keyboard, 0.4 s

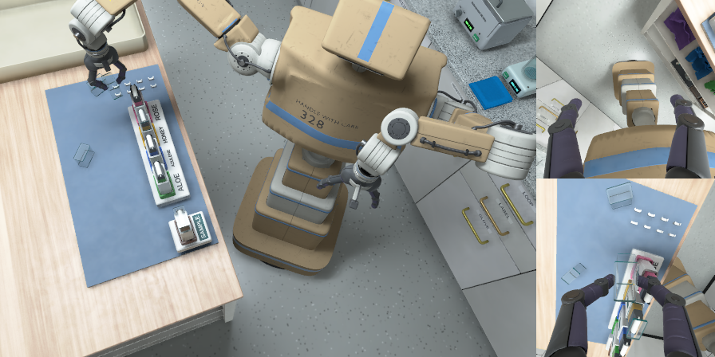R -373 1056 751, -1 100 0, 82 1 57, 25, tips 0 -21 146, 0 21 146. L 300 959 378, 0 100 0, -95 0 32, 126, tips 0 75 146, 0 -74 147. Base. Camera 1269, 9 91 40, 100 -10 0

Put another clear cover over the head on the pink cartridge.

R> d48 r30 s3 e10 x15
